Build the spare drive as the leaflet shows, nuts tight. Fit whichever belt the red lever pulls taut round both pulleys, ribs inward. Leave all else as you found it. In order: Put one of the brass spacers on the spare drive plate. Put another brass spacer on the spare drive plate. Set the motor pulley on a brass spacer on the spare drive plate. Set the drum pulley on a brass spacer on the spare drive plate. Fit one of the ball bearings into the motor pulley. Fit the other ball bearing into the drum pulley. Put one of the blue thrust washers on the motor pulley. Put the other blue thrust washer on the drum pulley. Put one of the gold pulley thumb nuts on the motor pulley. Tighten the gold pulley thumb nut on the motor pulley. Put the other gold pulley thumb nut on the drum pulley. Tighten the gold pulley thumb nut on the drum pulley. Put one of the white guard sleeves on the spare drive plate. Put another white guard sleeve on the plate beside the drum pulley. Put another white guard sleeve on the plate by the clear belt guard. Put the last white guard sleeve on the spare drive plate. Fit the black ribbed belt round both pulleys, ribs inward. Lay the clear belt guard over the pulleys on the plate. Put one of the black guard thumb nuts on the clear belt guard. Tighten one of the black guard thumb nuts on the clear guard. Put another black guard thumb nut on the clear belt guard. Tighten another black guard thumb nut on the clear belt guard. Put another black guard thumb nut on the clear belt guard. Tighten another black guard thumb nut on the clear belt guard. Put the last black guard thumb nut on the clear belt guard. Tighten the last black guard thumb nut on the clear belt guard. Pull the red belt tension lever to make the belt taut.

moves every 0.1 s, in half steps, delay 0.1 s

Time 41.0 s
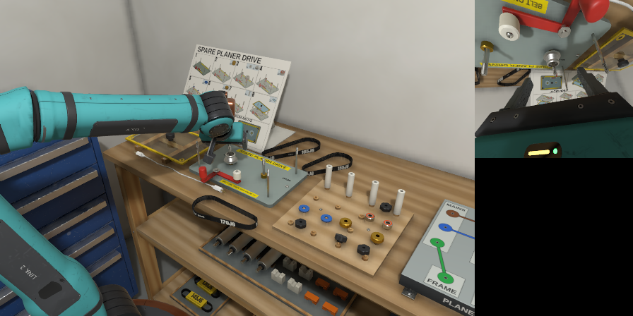C531 R490628486510575565401500516088

R615474456486508508500
R641492447484510512500
R654498441482512511500
R662500439482512511500
R664500435482514511500
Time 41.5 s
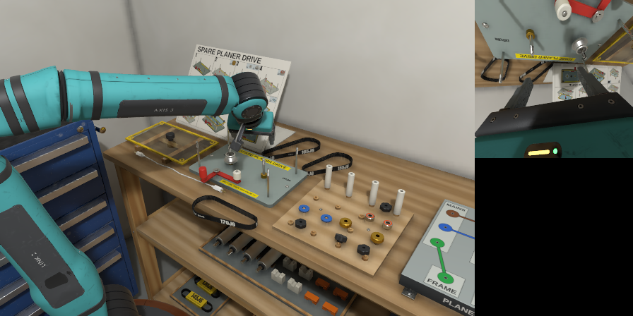C531 R510624479509581558402496521088

R666502436481514510500
R666502436481514510500
R665502438481514510500
R663502437481514510500
R663502437481514510500
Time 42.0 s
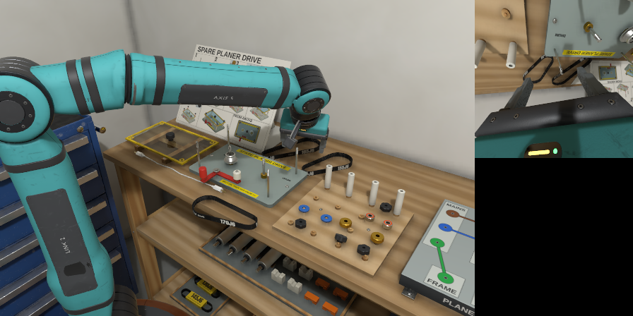C531 R545624466507588546405491531088

R663502437479514509500
R663500437479514509500
R663500437480514507500
R663500437480516507500
R663500437481516505500
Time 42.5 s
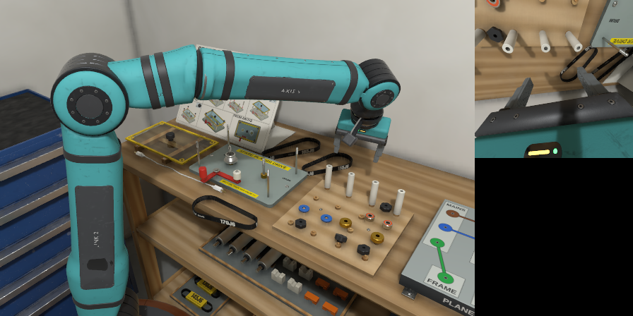C531 R574624455505594535409490540088

R663500437480516507500
R662498439481514505500
R662498439481514505500
R662498439479514504500
R660498438479516504500
